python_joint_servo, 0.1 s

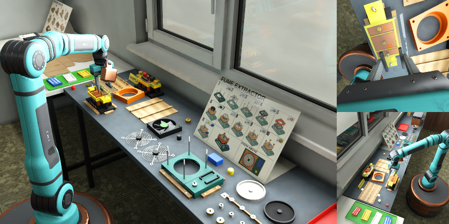R joints -55 -2 110 -1 72 129, 383 457 128, 1 0 -100, 96 28 1, 55. Base. Camera 180 -1197 894, 27 83 -49, 95 -32 -2
arm.servo_j([-0.962, -0.043, 1.921, -0.013, 1.259, 2.256])
arm.gripper.move(0.055)
base.move(0.000, 0.000, 0.000)

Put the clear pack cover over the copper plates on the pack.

arm.servo_j([-1.032, -0.015, 1.906, -0.003, 1.245, 2.321])
arm.gripper.move(0.045)
